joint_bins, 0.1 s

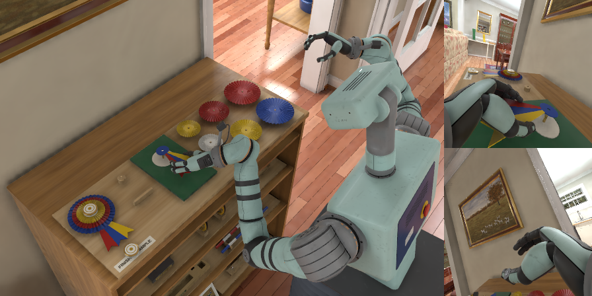R joints 22 60 43 137 -102 58 -126, 415 -251 308, 26 95 -18, 90 -17 41, 38, tips 13 14 104, 18 64 106, 4 64 105. L joints 49 -1 -19 109 -10 -124 154, 606 138 64, 87 -3 -50, -7 -100 -5, 39, tips 13 -12 104, 18 -63 105, 3 -64 106. Torso joints 144. Base. Camera -32 780 1073, 41 -55 -73, -80 -60 1

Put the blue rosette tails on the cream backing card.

128 128 128 128 128 128 128 118 128 128 128 128 128 128 128 128 128 128 128 126 126 128 127 132 112 128 128 128 128 128 128 128 128 128 128 128 128 128
